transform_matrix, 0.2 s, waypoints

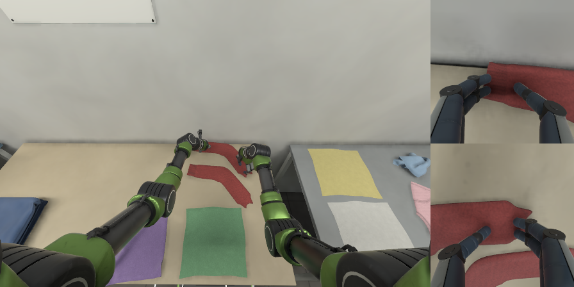R 619 -158 801, -1 -1 -100, -83 -55 2, 38, tips 0 -28 146, 12 27 146, -12 27 147. L 764 94 803, 55 12 -83, 2 -99 -13, 38, tips 0 28 146, 12 -27 147, -12 -27 147. Base. Head 0 52. Camera 111 0 1661, 62 0 -79, 0 -100 0
right matrix: 0.553 -0.833 -0.013 0.619 -0.833 -0.553 -0.008 -0.158 0.000 0.015 -1.000 0.801; gripper: 0.038; thumb: 0.000 -0.028 0.146; index: 0.012 0.027 0.146; middle: -0.012 0.027 0.147
left matrix: 0.837 0.016 0.547 0.764 -0.060 -0.991 0.121 0.094 0.544 -0.134 -0.828 0.803; gripper: 0.038; thumb: 0.000 0.028 0.146; index: 0.012 -0.027 0.147; middle: -0.012 -0.027 0.147
base: 0.000 0.000 0.000
head: 0.001 0.900

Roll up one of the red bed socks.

right matrix: 0.553 -0.833 -0.013 0.619 -0.833 -0.553 -0.008 -0.158 -0.001 0.015 -1.000 0.798; middle: -0.012 0.026 0.146
left matrix: 0.837 0.017 0.547 0.765 -0.060 -0.991 0.121 0.094 0.544 -0.134 -0.828 0.801
head: 0.004 0.901
